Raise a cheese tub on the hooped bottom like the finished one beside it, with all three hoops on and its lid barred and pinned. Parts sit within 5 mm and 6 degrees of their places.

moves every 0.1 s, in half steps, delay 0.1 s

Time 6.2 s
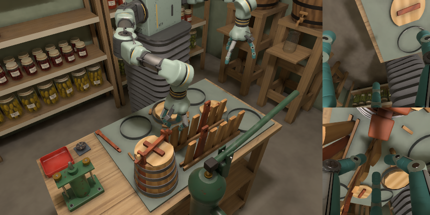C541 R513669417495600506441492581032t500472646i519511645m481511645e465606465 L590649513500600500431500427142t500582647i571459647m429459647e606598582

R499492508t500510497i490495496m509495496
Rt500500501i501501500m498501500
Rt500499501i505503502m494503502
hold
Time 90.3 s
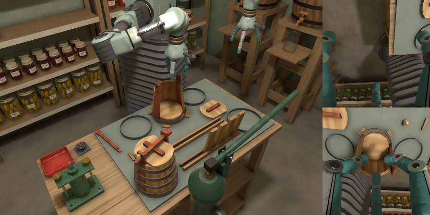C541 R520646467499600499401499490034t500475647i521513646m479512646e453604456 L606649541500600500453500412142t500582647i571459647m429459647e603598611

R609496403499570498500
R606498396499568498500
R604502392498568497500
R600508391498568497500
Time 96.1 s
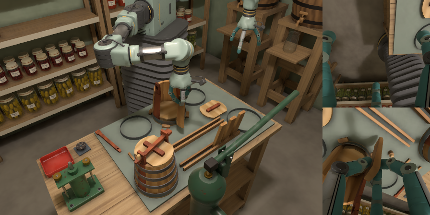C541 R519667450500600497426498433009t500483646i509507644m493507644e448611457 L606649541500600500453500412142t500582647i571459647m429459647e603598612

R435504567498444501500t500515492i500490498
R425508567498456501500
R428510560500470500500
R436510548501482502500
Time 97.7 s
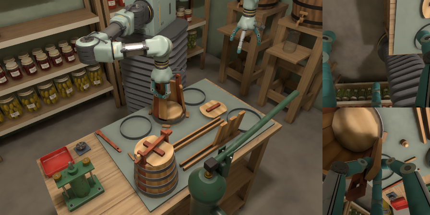C541 R500671466498600497459497409009t500484646i509507645m492507644e430610463 L606649541500600500453500412142t500582647i571459647m429459647e603598611

R495526504
R498528504
R498524504
R500520503t500511495i499493498m501496499
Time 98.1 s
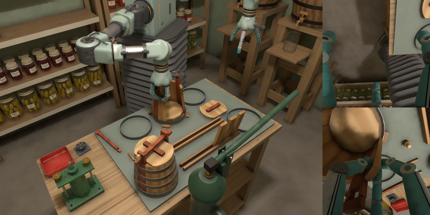C541 R499676466498600498459497409009t500484646i509507645m492507644e430610463 L606649541500600500453500412142t500582647i571459647m429459647e603598611

Rt500504498i500497499m500497499
Rt500499500i501500500m499500500
Rt500498500i502501500m498501500
Rt500497500i503502500m496501500
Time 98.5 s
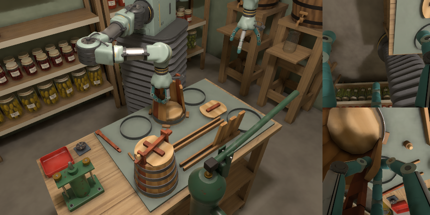C541 R499678466498600498459497409011t500482647i509507645m492507644e430611463 L606649541500600500453500412142t500582647i571459647m429459647e603598611

Rt500496499i504502500m495502500
Rt500493500i510504501m490504502
Rt500495500m490504502
Rm492503502
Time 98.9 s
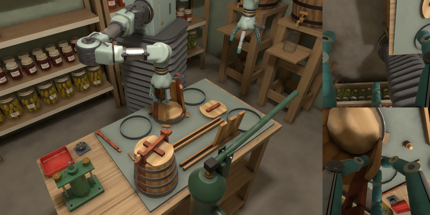C541 R499678466498600498459497409024t500476646i516510645m486510645e430611463 L606649541500600500453500412142t500582647i571459647m429459647e603598611

Ri504502501m495502501
Rm497501501
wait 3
R500484503
R500466503
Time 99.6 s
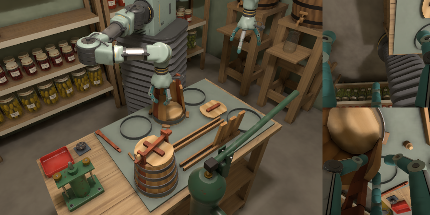C541 R499678466498600498459497409034t500475646i521512646m479513646e430611463 L606649541500600500453500412142t500582647i571459647m429459647e603598611

R506438501500506500500
R515420496500516500500
R532424482500538500500
R552440469499560498500
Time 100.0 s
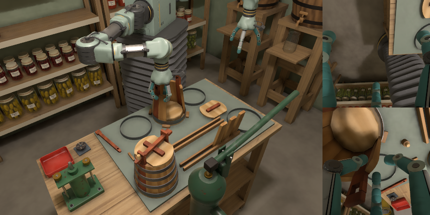C541 R500670465498600498456497410034t500475646i521512646m479513646e432610462 L606649541500600500453500412142t500582647i571459647m429459647e603598611

R571464454499580498500
R582484445498594497500
R590496439499604496500e590506475
R590504436498608497500e592506478
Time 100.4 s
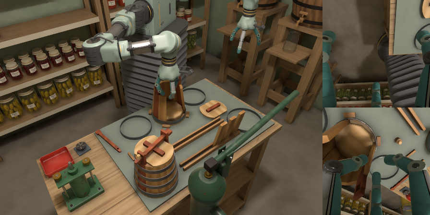C541 R509664460498600498429497430034t500475646i521512646m479513646e440610459 L606649541500600500453500412142t500582647i571459647m429459647e603598611

R590504436499608496500
R590506436498608497500
R591504438498608497500
R591504438498608497500
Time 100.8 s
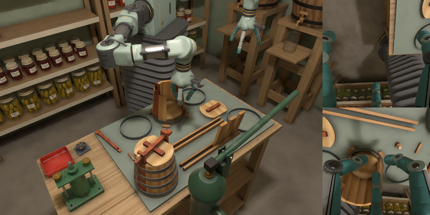C541 R523665449499600499402499479034t500475646i521512646m479513646e453611456 L606649541500600500453500412142t500582647i571459647m429459647e603598611

R591504438498604497500
R593506437498600497500
R593506437498594497500
R594506435498588497500
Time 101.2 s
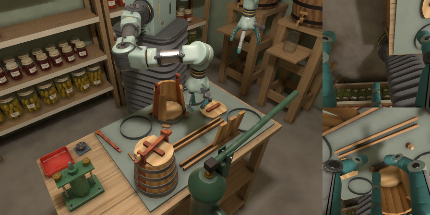C541 R537667439499600499406500533034t500475646i521512646m479513646e468613455 L606649541500600500453500412142t500582647i571459647m429459647e603598612

R596504434499578496500
R594504435499568496500
R579502445499552498500
R560502460499536498500
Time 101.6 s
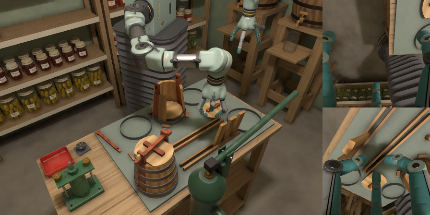C541 R551668429500600499429501570034t500475646i521512646m479513646e486615458 L606649541500600500453500412142t500582647i571459647m429459647e603598612

R537500476497520500500
hold
hold
hold
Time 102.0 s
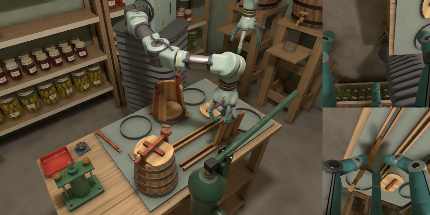C541 R559669423500600499441501581034t500475646i521512646m479513646e498614461 L606649541500600500453500412142t500582647i571459647m429459647e603598612

hold
hold
R498504504500500500500
R500514503
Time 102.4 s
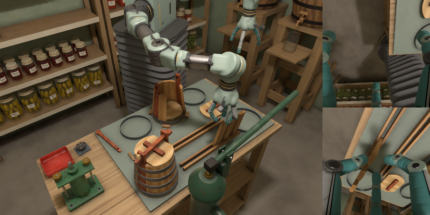C541 R560669423500600498441501581034t500475646i521512646m479513646e499614461 L606649541500600500453500412142t500582647i571459647m429459647e603598612

R500532503503500500500
R501546504
R501552504
R499550506t500504500i497498500m503498500
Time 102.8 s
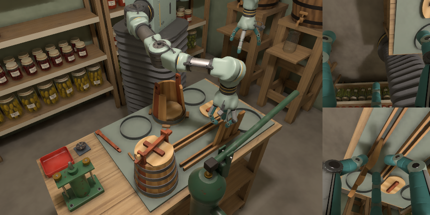C541 R560674423500600500441500581034t500475646i521512646m479513646e500616462 L606649541500600500453500412142t500582647i571459647m429459647e603598612

R498538504t500512500i490494500m510494500
R498524504m510494500
Rt500501499i498499499m502498499
Rt500504497i494496496m507496496
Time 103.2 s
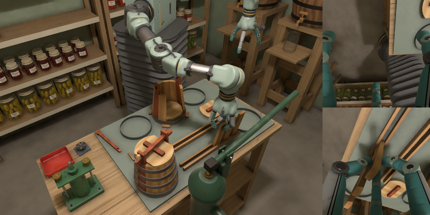C541 R560680423500600500441500581017t500483647i514509647m486508647e500620462 L606649541500600500453500412142t500582647i571459647m429459647e603598612

Rt500509495i490493494m510493494
Rt500512495i487492493m513492493
hold
Rt500511495i493492495m507492495
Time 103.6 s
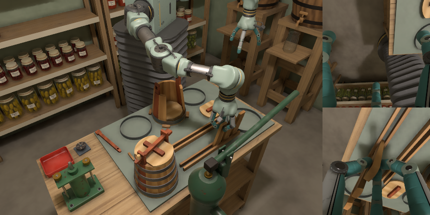C541 R560681423500600500441500581010t500484646i508508643m492508644e501620463 L606649541500600500453500412142t500582647i571459647m429459647e603598612

Rt500512495i496492497m504492496
Ri497492497
hold
Ri497491496m503491496
hold
R497496505i498490496m502490496
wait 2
Ri499490497m501490497
hold
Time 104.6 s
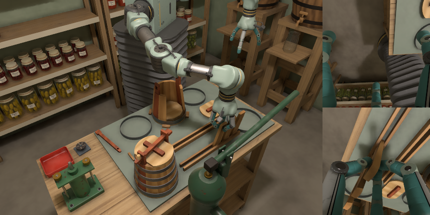C541 R560680423500600500441500581009t500483646i507507643m492507644e500620462 L606649541500600500453500412142t500582647i571459647m429459647e603598612

hold
R498484504
R498470507t500512494i500490498m500490498
R491446515500498500500
R481428525500492500500
R467424539499478498500
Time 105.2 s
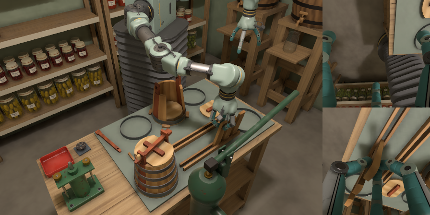C541 R560678423500600500441500581009t500483646i507507644m492507644e500619462 L606649541500600500453500412142t500582647i571459647m429459647e603598612

R453432547500460500500
R444452549498440501500
R442470546498422501500
R444484542498408501500t500513493i501490497m500490497
